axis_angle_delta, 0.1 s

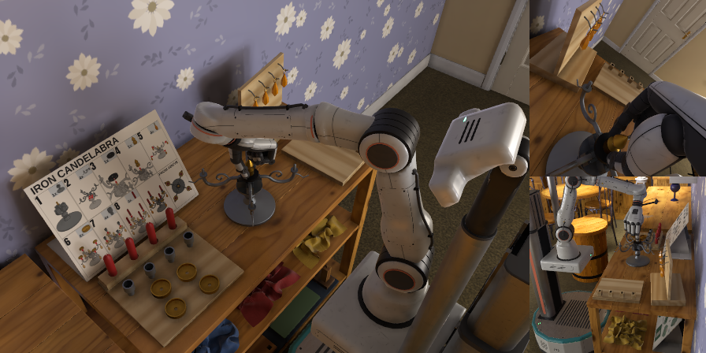R 556 0 172, -2 -1 -100, -8 -100 1, 8, tips 14 45 176, 28 86 178, 9 63 99, -14 58 88, -30 58 79. Base. Camera -103 727 1154, 44 -53 -72, -76 -65 1

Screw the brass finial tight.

position: 0.0 0.0 0.1; rotation: 0.35 -0.76 -0.55 0.1; gripper: 0.0; thumb: 1.0 0.9 -0.2; index: -0.4 -0.8 -0.2; middle: 0.0 0.0 -0.1; ring: 0.0 0.0 0.0; little: 0.0 0.0 -0.1
base: 0.0 0.0 0.0
